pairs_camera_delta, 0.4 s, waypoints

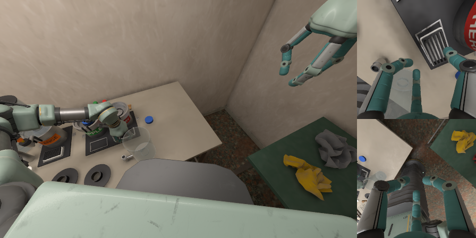R 286 -107 291, 0 59 81, 50 70 -51, 32, tips 0 -24 147, 20 12 146, -21 12 146. L -314 109 706, 0 58 81, -41 -74 53, 53, tips 0 69 147, 14 -9 147, -15 -9 146. Base. Camera 1525, 0 -59 -81

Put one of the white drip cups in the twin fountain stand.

R: position x=+0 y=-1 z=+1 grip=-1 index index_x=+0 index_y=+0 index_z=+0 middle middle_x=+1 middle_y=+1 middle_z=-1 | L: position x=+1 y=+1 z=-2 rotation rx=-0.2 ry=+0.2 rz=+0.0 grip=-1 thumb thumb_x=+0 thumb_y=-1 thumb_z=+0 index index_x=+0 index_y=+0 index_z=+0 middle middle_x=+0 middle_y=+0 middle_z=+0 | base forward=+0 left=+0 turn_left=+0.0
